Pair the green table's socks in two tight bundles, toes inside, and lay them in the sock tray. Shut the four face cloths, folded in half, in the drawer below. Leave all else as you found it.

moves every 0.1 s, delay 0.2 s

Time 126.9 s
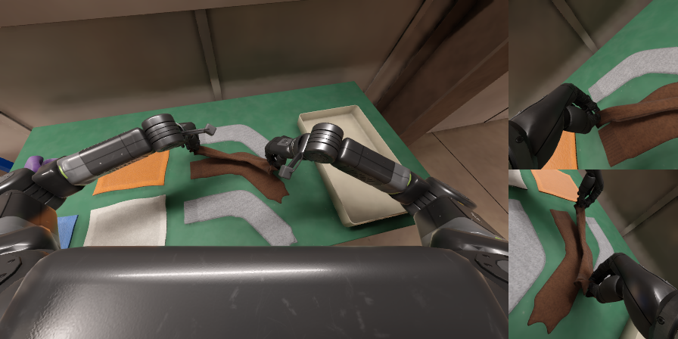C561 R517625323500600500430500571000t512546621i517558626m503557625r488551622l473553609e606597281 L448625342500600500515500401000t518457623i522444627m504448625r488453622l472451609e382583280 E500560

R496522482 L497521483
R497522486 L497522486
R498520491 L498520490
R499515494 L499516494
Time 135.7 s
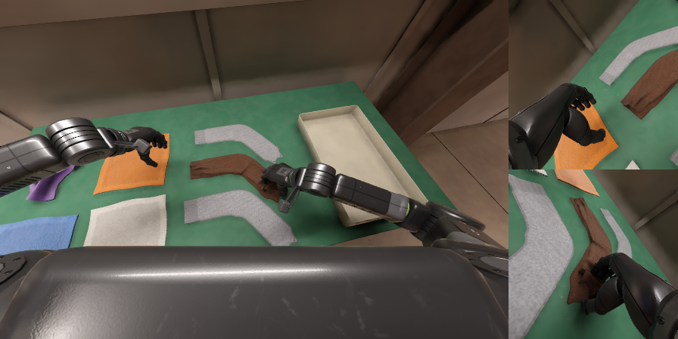C561 R518643311500600500430499571054t515512624i521582625m504581625r487582621l472584609e610603268 L423614328500600500490500401055t515488624i521418625m504418625r487418622l472415610e363556250 E500560

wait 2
Rt500501500i499500500m500501501r500499500
R501502501t500503500i500499500m499500500r500494500l500494500
R500502501t500501500r500498500l500497500
R500503502t500504500i500495500m500495500r500497500l500497500
R500502502t500509499m500498500r500497500l500498500
R500502503t500500499i500499500m500500501r500499500l500501500
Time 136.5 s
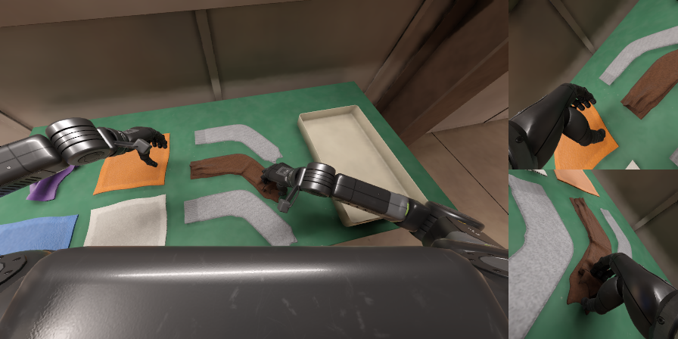C561 R518643311500600500430500571052t515514624i521580625m504580625r487579621l472580610e610603268 L423614328500600500490500401055t515488624i521418625m504418625r487418622l472415610e364555250 E500560

R500502502t500503500i500496500m500496501r500496500l500496500
R499502502t500503500i500495500r500495500
R499503502t500504500m500496500
R499503502t500503500i500496500m500495500r500495500l501496500
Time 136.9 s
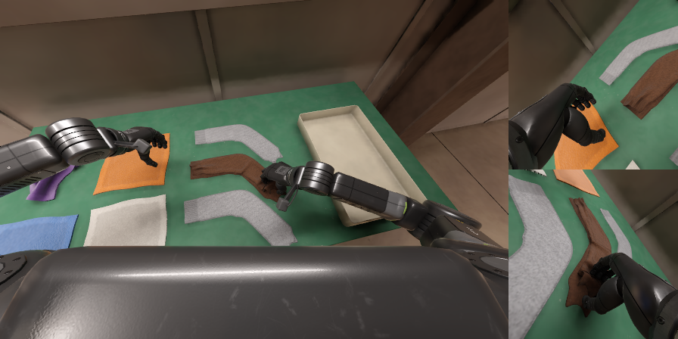C561 R517643312500600500429500571043t515518624i521576625m504576625r487575621l472577610e609603269 L423614328500600500490500401055t515488624i521418625m504418625r487418622l472415610e364556250 E500560

R500503502t500503500i500496500m500496500r500495500l501496500
R500502502i500496500m500496500r500495500l500496500
R500503502t500504500i500496500m500496500r500496500l500496500
R500503502i500496500m500496500r500496500l500495500
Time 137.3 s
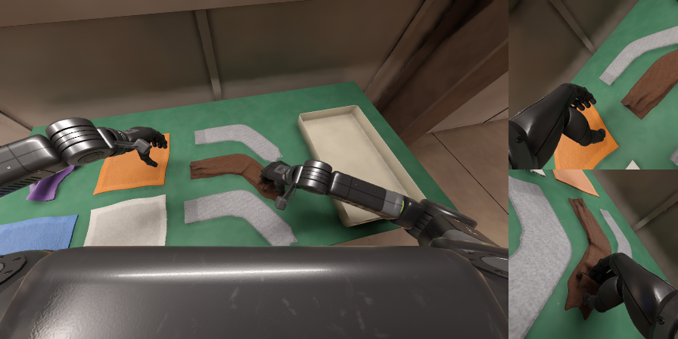C561 R516643313500600500429500571033t515523624i521571625m504570625r488568621l473572610e608604270 L423614328500600500490500401055t515488624i521418625m504418625r487418622l472415610e364556250 E500560

R500503502t500504500i500495500r500496500l500495500
R500503501t500509500m500497500r500495500l500494500
R500503501t500505500i500496500m500496501r500495500l500494500
R500503502t500505500i500496500m500495501r500495500l500494500
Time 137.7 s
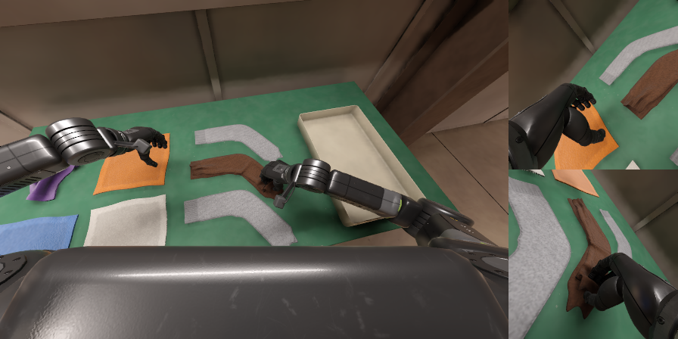C561 R516643314500600500429500571024t515527624i521566625m504566624r488563621l472566610e607604271 L423614328500600500490500401055t515488624i521418625m504418625r487418622l472415610e364556250 E500560

R500503502t500504500r500496500l500495500
R500503502i500496500m500496500r500495500l500494500
R500502501t500504500m500496500r500495500l500494500
R501503501t500504500i500497500m500496500r500495500l500494500
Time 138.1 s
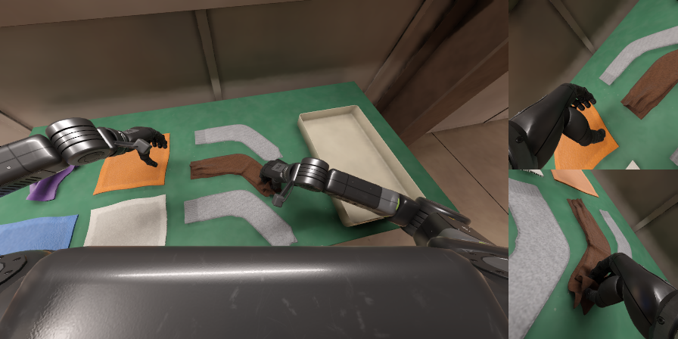C561 R515643314500600500429500571012t515533624i521561625m504560625r487557622l472559610e606604271 L423614328500600500490500401055t515488624i521418625m504418625r487418622l472415610e364556250 E500560

Rt499505500i500497501m500496501r500495500l500494499
Rt499505500i500497501m500496501r500495500l501495499
Rt500506499i500496500m500496500r500495500 L501499500
R502503499t500508500i500494500m500494500
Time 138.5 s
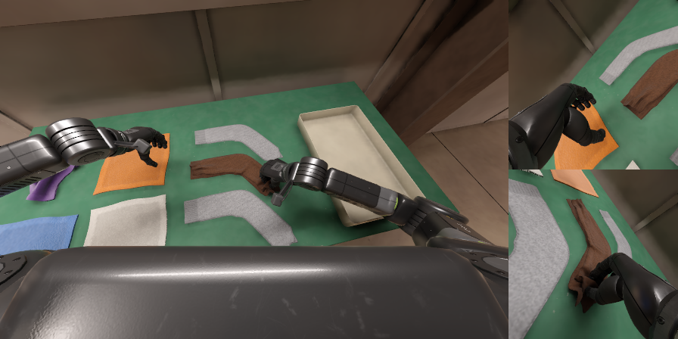C561 R514642315500600500429500571006t515536625i521557626m504556625r487551622l472551609e606605272 L423614328500600500490500401055t515488624i521418625m504418625r487418622l472415610e364556250 E500560

Rt500504499i500494499m500499499
Ri500492498m500500499
Rt501517495i499492497m500495498
Rt502530488i498486494m501491497
